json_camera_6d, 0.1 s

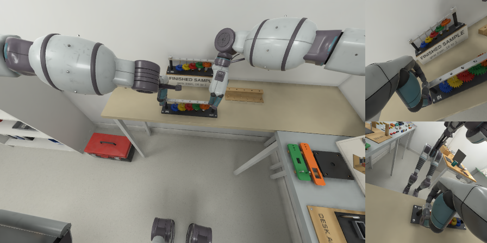R 156 -88 651, 2 54 84, -38 78 -50, 7, tips 26 38 133, 26 78 135, 9 54 86. L -90 -110 662, -2 54 84, -3 84 -54, 7, tips 24 -38 132, 27 -77 135, 9 -54 86. Base. Camera 577, 0 -54 -84
{"right": {"position": [0.156, -0.088, 0.651], "rotation": [0.926, 0.309, -0.217, -0.377, 0.781, -0.498], "gripper": 0.007, "thumb": [0.026, 0.038, 0.133], "index": [0.026, 0.078, 0.135], "middle": [0.009, 0.054, 0.086]}, "left": {"position": [-0.090, -0.110, 0.662], "rotation": [0.999, 0.032, -0.001, -0.027, 0.842, -0.539], "gripper": 0.007, "thumb": [0.024, -0.038, 0.132], "index": [0.027, -0.077, 0.135], "middle": [0.009, -0.054, 0.086]}, "base": [0.000, 0.000, 0.000]}

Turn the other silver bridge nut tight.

{"right": {"position": [0.156, -0.091, 0.653], "rotation": [0.680, 0.615, -0.399, -0.733, 0.575, -0.363], "gripper": 0.000, "thumb": [0.026, 0.050, 0.128], "index": [0.029, 0.063, 0.129], "middle": [0.009, 0.054, 0.082]}, "left": {"position": [-0.089, -0.111, 0.662], "rotation": [0.894, 0.381, -0.234, -0.447, 0.754, -0.481], "gripper": 0.000, "thumb": [0.026, -0.049, 0.128], "index": [0.029, -0.064, 0.129], "middle": [0.009, -0.054, 0.082]}, "base": [0.000, 0.000, 0.000]}
